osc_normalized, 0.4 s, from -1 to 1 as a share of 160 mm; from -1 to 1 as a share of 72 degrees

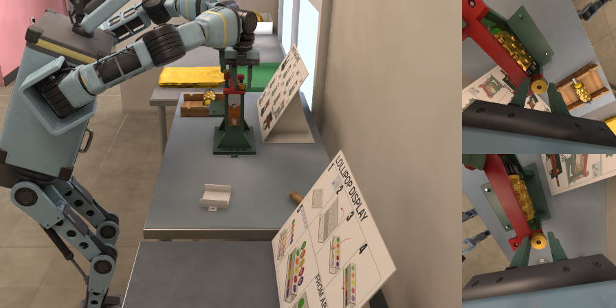R 605 -136 245, 0 0 -100, 96 -27 0, 35. L 581 26 247, 1 0 -100, -50 86 0, 37. Base. Camera 315 -1651 762, 15 88 -45, 99 -16 0

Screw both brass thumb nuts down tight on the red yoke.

[0.002, 0.001, -0.001, 0.000, 0.000, 0.683, 0.21, -0.003, 0.000, -0.003, -0.007, 0.001, 0.708, 0.34, 0.000, 0.000, 0.000]
